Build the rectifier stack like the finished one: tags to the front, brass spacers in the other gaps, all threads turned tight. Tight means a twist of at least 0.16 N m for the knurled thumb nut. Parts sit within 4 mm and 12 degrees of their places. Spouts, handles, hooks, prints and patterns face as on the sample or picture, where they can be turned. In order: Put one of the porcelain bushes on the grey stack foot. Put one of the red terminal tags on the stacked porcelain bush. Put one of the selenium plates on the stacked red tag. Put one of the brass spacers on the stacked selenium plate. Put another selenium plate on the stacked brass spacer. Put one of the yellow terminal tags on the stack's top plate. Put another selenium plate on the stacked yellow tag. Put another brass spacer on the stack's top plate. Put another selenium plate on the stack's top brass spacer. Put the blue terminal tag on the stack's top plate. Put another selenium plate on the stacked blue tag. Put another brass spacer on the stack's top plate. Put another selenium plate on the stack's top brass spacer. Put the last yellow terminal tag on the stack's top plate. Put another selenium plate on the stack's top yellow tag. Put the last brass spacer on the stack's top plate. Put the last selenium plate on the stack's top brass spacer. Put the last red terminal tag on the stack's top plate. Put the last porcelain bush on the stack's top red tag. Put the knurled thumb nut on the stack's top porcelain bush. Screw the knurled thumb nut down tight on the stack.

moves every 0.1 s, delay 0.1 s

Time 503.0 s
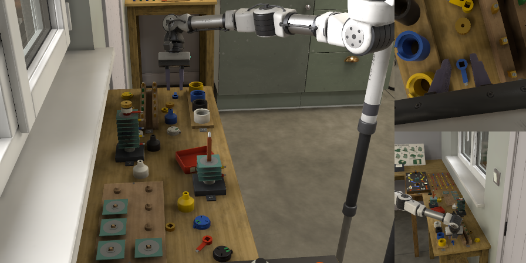C529 R478680646501587450400500498034e556614632

R500515500
R500510500
hold
R500502500
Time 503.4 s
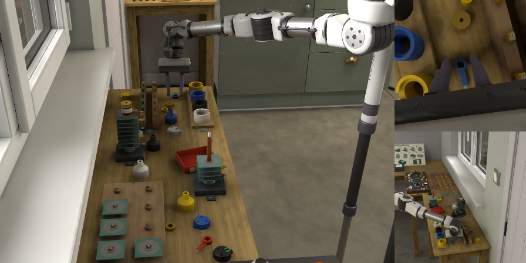C529 R478685646501587450400500498034e554617630

hold
R500500500500500500479
R500500500
hold
hold
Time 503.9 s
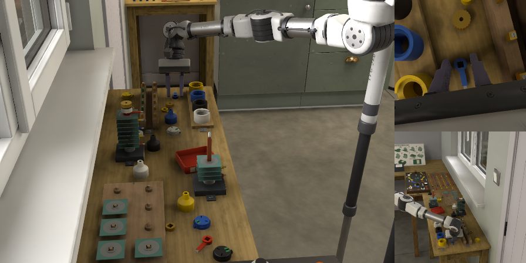C529 R478686646501587450400500498034e554617630

hold
hold
hold
hold
R500500500500500500490
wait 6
R500497500
R500493500
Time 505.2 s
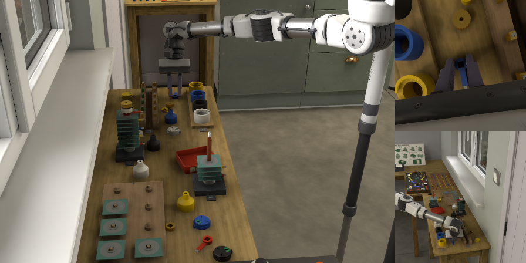C529 R478686646501587450400500498021e554617630

R500484497500501500500
R501478491500503500500
R504475480500507500500
R506476469499510500500
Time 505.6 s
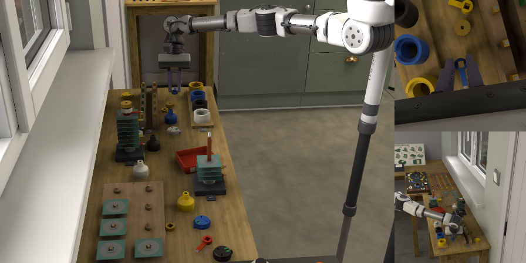C529 R478679644500587451400500501020e558614634

R508479458499513500500e543483527
R510483449499515500500
R512485445499517500500
R511485445499517500500
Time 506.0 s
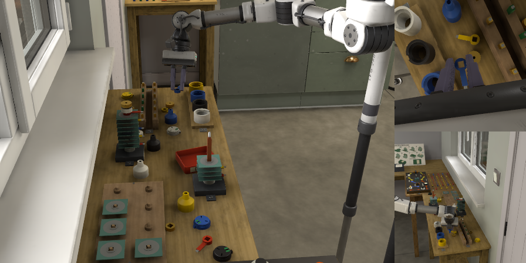C529 R482671627490587451402500519020e575607645

R510485445499517500500
R510485445500517500500
R510485445500517500500
R511485446500517500500
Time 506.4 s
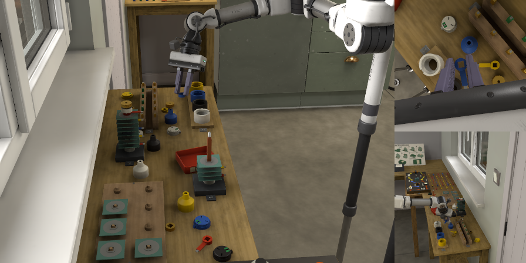C529 R486665605479587455409499542020e585600649

R511485446499517500500
R511485446499517500500
R510485446499517500500
R510485446500517499500e483457484
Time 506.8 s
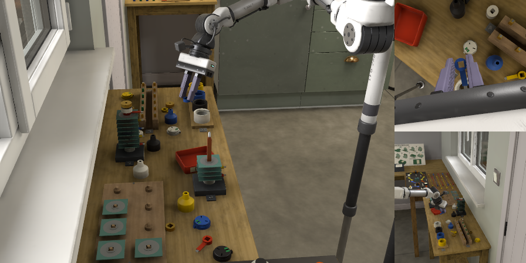C529 R490659583469586461421499562020e587587648

R511485446500517499500e481473486
R511485446500517500500e478489488
R510485447499518500500e474503489
R510485447499518500500e467500483
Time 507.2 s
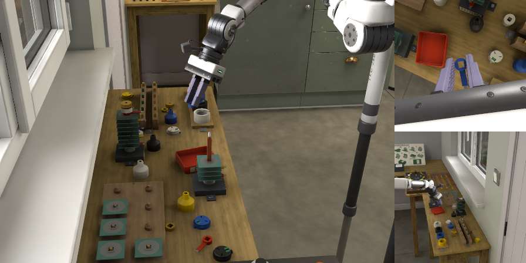C529 R494654561461587469437499578020e579575642

R510485447500518500500e461495477
R510485447500517500500e455502472
R510486447500517500500e452505467
R510486447500518500500
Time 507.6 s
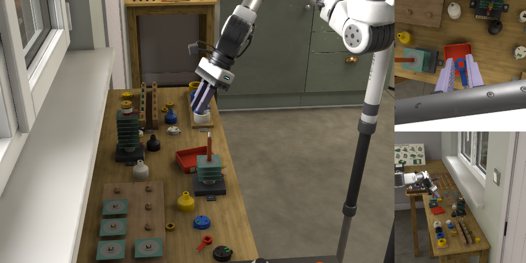C529 R498648540454587479458500591020e564575634

R511486447500517500500
R511486448500517500500e453502448
R510492454500515500500e458510449
R508497461500514500500
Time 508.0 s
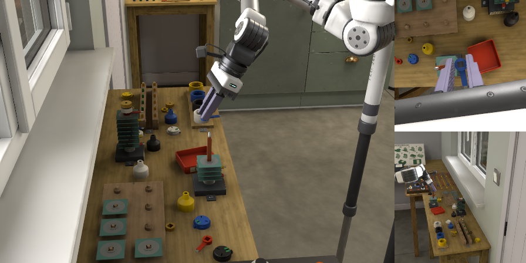C529 R503642519451586490480500598020e545574616

R505502474500510500500
R504504485500506500500
R501503494
R500501498
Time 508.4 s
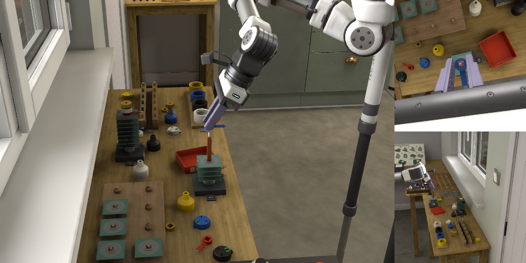C529 R505643509450586496492499600020e535576601

hold
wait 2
R500502500
R500504500
R501508499
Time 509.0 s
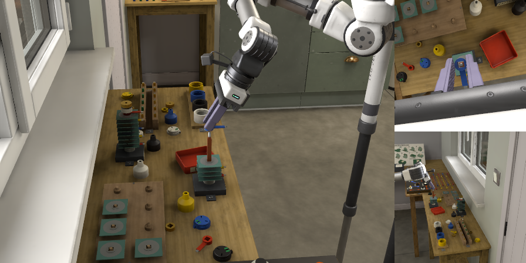C529 R505643509450586496492500600020e534576601

R501512499500499500500
R501516499
R500520499
R500527499
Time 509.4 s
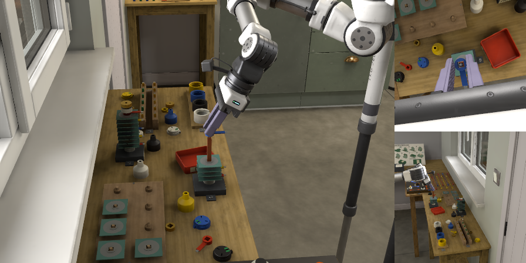C529 R505647509450586496491500600020e533579600

R500532500
R500533501
R500530500
R500521500
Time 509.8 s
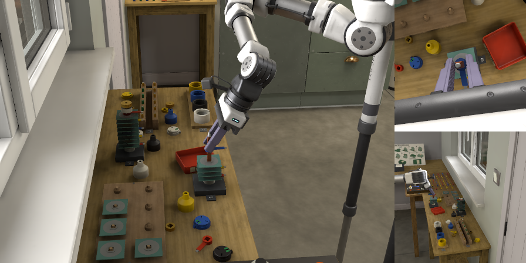C529 R505659509450586496491500600020e531585599

R500512500
hold
R500501500
hold
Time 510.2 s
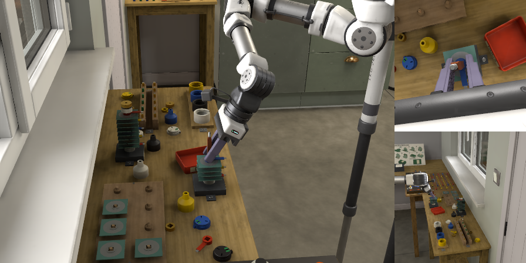C529 R505665509450586496491500600020e530589598

hold
hold
R500501500500500499512
hold
hold
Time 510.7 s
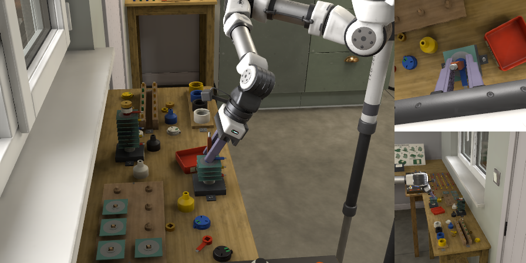C529 R505665509450587496491500600020e530589598

hold
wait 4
R505495501
R510489501
R520479502
